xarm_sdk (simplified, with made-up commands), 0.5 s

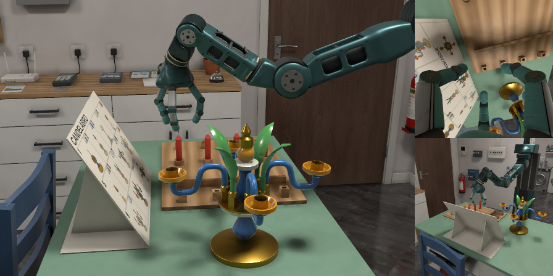R 666 -100 211, -7 3 -100, -74 67 7, 71, tips 0 -44 152, 38 22 152, -38 22 152. Base. Camera 675 1095 571, -7 -94 -32, -100 7 -1
arm.set_servo_cartesian([665.6, -100.1, 210.6, 175.7, -1.3, -132.1])
arm.set_gripper_position(411)
arm.move_thumb(0.0, -43.8, 152.0)
arm.move_index(38.5, 22.2, 152.0)
arm.move_middle(-37.9, 21.9, 152.3)
base.move(0.0, 0.0, 0.0)

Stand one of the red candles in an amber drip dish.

arm.set_servo_cartesian([621.0, -210.3, 175.2, 177.2, -0.7, -141.8])
arm.set_gripper_position(415)
arm.move_index(38.4, 22.0, 152.1)
arm.move_middle(-37.5, 21.4, 152.3)
